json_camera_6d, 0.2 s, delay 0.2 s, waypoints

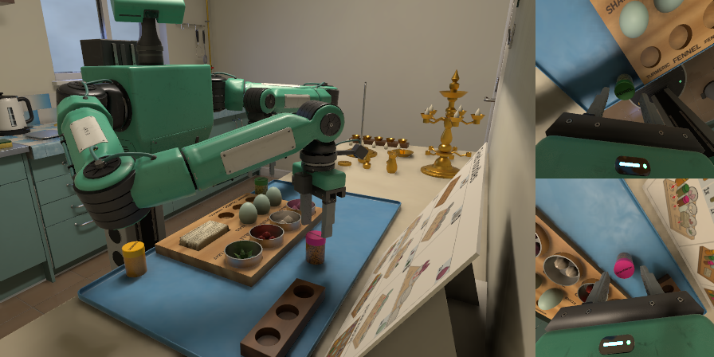R 98 93 716, 1 95 31, 49 27 -83, 57. L -20 -21 1063, 1 95 31, -97 9 -23, 57. Camera 401, -1 -95 -32
{"right": {"position": [0.098, 0.093, 0.716], "rotation": [0.869, -0.168, 0.465, 0.495, 0.266, -0.827], "gripper": 0.057}, "left": {"position": [-0.020, -0.021, 1.063], "rotation": [0.247, 0.298, -0.922, -0.969, 0.091, -0.231], "gripper": 0.057}}

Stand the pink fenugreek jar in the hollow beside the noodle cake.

{"right": {"position": [0.098, 0.096, 0.717], "rotation": [0.869, -0.168, 0.465, 0.495, 0.267, -0.827], "gripper": 0.057}, "left": {"position": [-0.020, -0.020, 1.062], "rotation": [0.241, 0.303, -0.922, -0.970, 0.082, -0.227], "gripper": 0.057}}
